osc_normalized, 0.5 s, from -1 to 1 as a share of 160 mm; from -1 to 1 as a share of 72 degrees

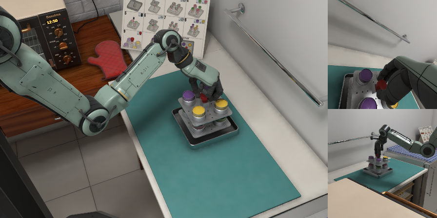R 602 244 975, 1 -1 -100, 92 -40 1, 25, tips 15 32 148, 31 75 150, 8 79 150, -14 52 68. Camera 385 -657 1866, 5 69 -72, 99 -13 -6

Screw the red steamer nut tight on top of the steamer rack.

[0.001, -0.002, 0.001, 0.004, -0.004, -0.073, 0.82, 0.017, 0.002, -0.001, 0.000, 0.000, 0.000, 0.000, 0.000, 0.000, 0.000, 0.000, 0.000]
